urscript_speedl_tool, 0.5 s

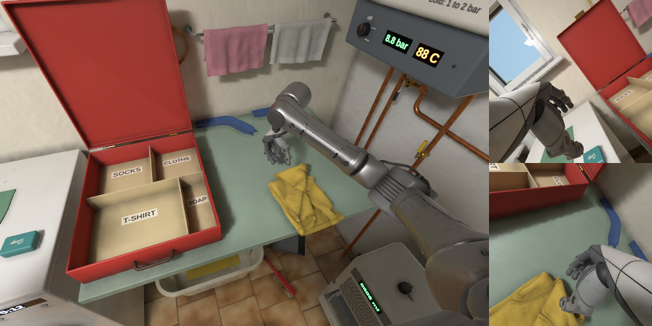R 124 551 543, 33 89 -32, -61 46 65, 43, tips 14 21 134, 25 81 135, 7 81 135, -12 81 132. L -552 395 221, -14 91 40, 29 42 -86, 70, tips 12 -8 134, 25 -94 136, 7 -94 136, -11 -94 132. Base. Head -12 46. Camera 648, 0 72 69, 100 0 0

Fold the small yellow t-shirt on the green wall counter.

speedl(in_tool([0.009, 0.055, 0.097, 0.18, -0.04, -0.16]), a=5) # right
rq_move(149) # right
set_thumb([0.000, 0.000, 0.000]) # right
set_index([0.000, 0.000, 0.000]) # right
set_middle([0.000, 0.000, 0.000]) # right
set_ring([0.000, 0.000, 0.000]) # right
speedl(in_tool([0.000, 0.000, 0.000, 0.00, 0.00, 0.00]), a=5) # left
rq_move(85) # left
set_thumb([0.000, 0.000, 0.000]) # left
set_index([0.000, 0.000, 0.000]) # left
set_middle([0.000, 0.000, 0.000]) # left
set_ring([0.000, 0.000, 0.000]) # left
set_base([0.000, 0.000, 0.000])
set_head([0.00, 0.00])
